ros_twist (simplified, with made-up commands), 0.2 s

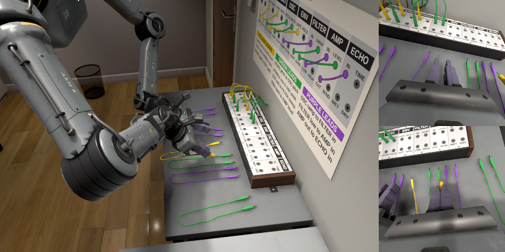R 410 -120 89, 64 6 -77, 9 -100 0, 5. L 433 34 67, 85 3 -52, 4 -100 0, 16. Base. Camera 334 -765 729, 3 78 -63, 99 -9 -5

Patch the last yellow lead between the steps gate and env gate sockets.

right_twist: {linear: {x: 0.000, y: 0.000, z: 0.000}, angular: {x: 0.00, y: 0.00, z: 0.00}}
right_gripper: {position: 0.000}
left_twist: {linear: {x: -0.022, y: -0.116, z: -0.059}, angular: {x: 0.01, y: -0.07, z: -0.04}}
left_gripper: {position: 0.016}
cmd_vel: {linear: {x: 0.000, y: 0.000}, angular: {z: 0.00}}
